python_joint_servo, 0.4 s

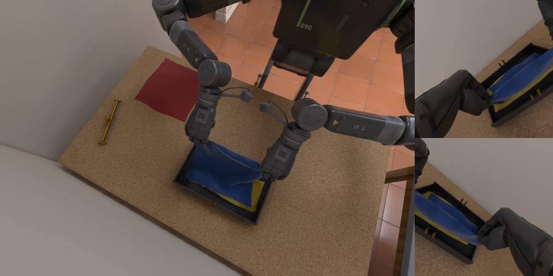R joints 79 50 -79 109 44 -68 60, 547 -188 157, 15 1 -99, 99 8 15, 0, tips 15 35 125, 21 48 125, 4 47 125, -13 47 122, -27 49 109. L joints 80 24 -84 100 36 -79 74, 548 22 144, 15 -1 -99, -98 9 -15, 0, tips 15 -32 124, 20 -45 124, 4 -44 124, -13 -47 122, -28 -49 110. Torso joints 308. Base. Camera 730 -65 759, -31 -19 -93, -45 89 -3
right.servo_j([1.374, 0.869, -1.385, 1.907, 0.767, -1.181, 1.053])
right.gripper.move(0.000)
right.move_thumb(0.015, 0.035, 0.125)
right.move_index(0.021, 0.048, 0.125)
right.move_middle(0.004, 0.047, 0.125)
right.move_ring(-0.013, 0.047, 0.122)
right.move_little(-0.027, 0.049, 0.109)
left.servo_j([1.398, 0.412, -1.463, 1.745, 0.633, -1.373, 1.285])
left.gripper.move(0.000)
left.move_thumb(0.015, -0.032, 0.124)
left.move_index(0.020, -0.045, 0.124)
left.move_middle(0.004, -0.044, 0.124)
left.move_ring(-0.013, -0.047, 0.122)
left.move_little(-0.028, -0.049, 0.110)
torso.move(0.308)
base.move(0.000, 0.000, 0.000)

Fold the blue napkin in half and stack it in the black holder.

right.servo_j([1.352, 0.881, -1.391, 1.933, 0.766, -1.190, 1.067])
right.move_thumb(0.016, 0.054, 0.119)
right.move_index(0.020, 0.042, 0.122)
right.move_middle(0.005, 0.044, 0.123)
right.move_ring(-0.013, 0.048, 0.122)
left.servo_j([1.373, 0.419, -1.470, 1.774, 0.624, -1.387, 1.305])
left.move_thumb(0.016, -0.044, 0.120)
left.move_index(0.020, -0.040, 0.122)
left.move_middle(0.005, -0.043, 0.124)
